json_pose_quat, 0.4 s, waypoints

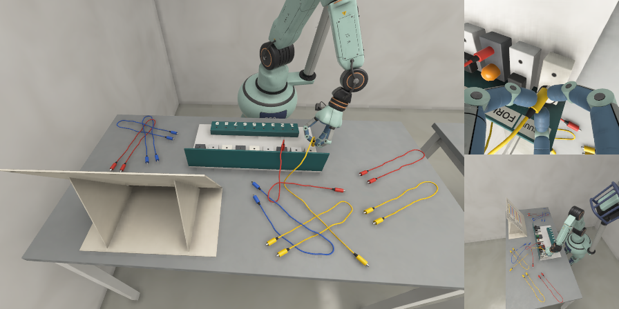R 395 59 86, 23 -37 -90, 49 84 -23, 15, tips 0 -15 132, 14 8 141, -13 8 132. Base. Camera 950 -306 688, -67 6 -74, 11 99 -2
{"arm": {"position": [0.395, 0.059, 0.086], "rotation": [0.159, 0.234, 0.946, -0.158], "gripper": 0.015, "thumb": [0.000, -0.015, 0.132], "index": [0.014, 0.008, 0.141], "middle": [-0.013, 0.008, 0.132]}, "base": [0.000, 0.000, 0.000]}

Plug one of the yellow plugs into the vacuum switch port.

{"arm": {"position": [0.395, 0.058, 0.081], "rotation": [0.166, 0.239, 0.944, -0.153], "gripper": 0.000, "thumb": [0.000, -0.009, 0.128], "middle": [-0.008, 0.002, 0.127]}}
